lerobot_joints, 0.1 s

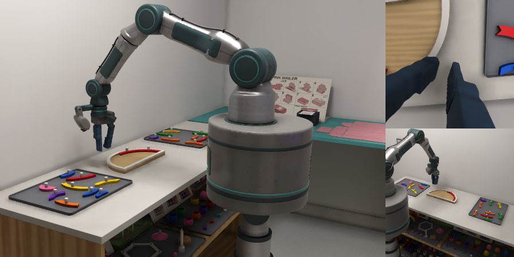R joints 22 63 77 0 39 21, 633 -249 848, 0 0 -100, 69 73 -1, 18. Torso joints 289. Base. Camera 69 1396 1332, 11 -97 -23, -99 -12 2
{"j1.pos": 22.3, "j2.pos": 63.2, "j3.pos": 77.3, "j4.pos": -0.5, "j5.pos": 39.5, "j6.pos": 21.4, "grip.pos": 20, "t1.pos": 288.8, "forward.pos": 0.0, "left.pos": 0.0, "turn_left.pos": 0.0}

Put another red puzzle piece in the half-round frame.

{"j1.pos": 17.1, "j2.pos": 62.6, "j3.pos": 78.6, "j4.pos": 0.0, "j5.pos": 38.7, "j6.pos": 26.2, "grip.pos": 20, "t1.pos": 288.8, "forward.pos": 0.0, "left.pos": 0.2, "turn_left.pos": 0.0}
